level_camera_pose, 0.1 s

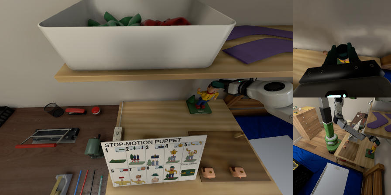R 408 393 404, -24 54 81, 95 -1 30, 34. Base. Head 20 53. Camera 668, 0 80 60, 100 0 0
R602598351476554581595499530034 B500500500 E500500

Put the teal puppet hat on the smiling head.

R602600351476554581596499530024 E499500
